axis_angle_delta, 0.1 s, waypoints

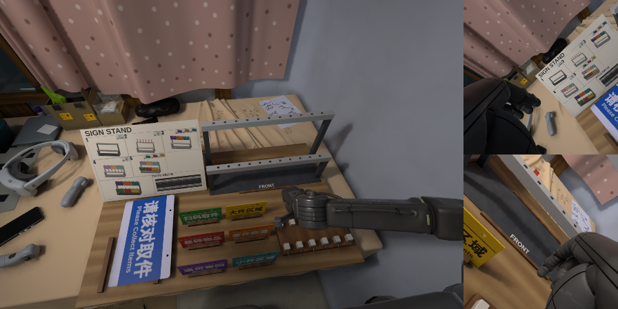R 403 -229 197, -1 -10 -99, 100 -1 -1, 30, tips 13 9 104, 13 67 105, 5 36 62, -9 33 56, -18 33 50. L 266 385 582, 0 0 -100, -100 0 0, 81, tips 13 10 103, 18 -89 104, 3 -90 105, -11 -90 102, -24 -88 86. Base. Head -8 50. Camera 128 -10 822, 64 -9 -77, -14 -99 0

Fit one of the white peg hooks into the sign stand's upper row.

right position: -0.2 0.2 -5.5; rotation: 0.14 -0.62 0.77 1.1; gripper: 1.6; thumb: -0.1 0.7 0.0; index: 0.0 -0.6 0.0; middle: 0.0 0.0 0.0; ring: 0.0 0.1 0.0; little: 0.0 0.0 0.0
left position: 0.0 0.0 0.0; rotation: 0.79 -0.61 -0.08 0.1
base: 0.1 0.0 0.0
head: 0.3 0.0
